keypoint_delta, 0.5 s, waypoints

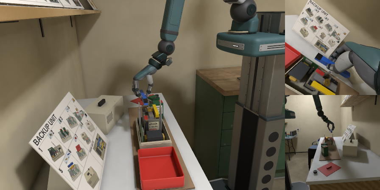R -13 358 964, 0 99 -16, -99 -2 -12, 11, tips 15 32 123, 20 58 125, 4 59 125. Camera 587, -2 35 94, 100 5 0

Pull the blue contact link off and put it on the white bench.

R447526421493501501516501499t502513496i500489496m500496498
